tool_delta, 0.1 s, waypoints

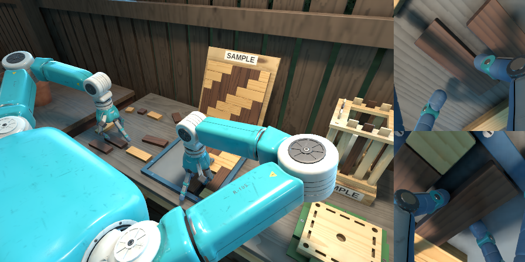R -15 563 486, 4 100 5, -83 0 56, 32, tips 0 -22 123, 90 0 114, 0 24 123, -88 0 115. L -353 540 711, 0 100 0, -57 0 -82, 43, tips 0 28 123, 92 0 112, 0 -29 123, -96 0 109. Base. Camera 588, -2 60 80, 100 4 0

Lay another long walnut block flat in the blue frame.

R500500500500499500503t500498500i501500500m500502500r499500499 L500499500500500500501t500499501i504500496m500500500r500500500 B501500500
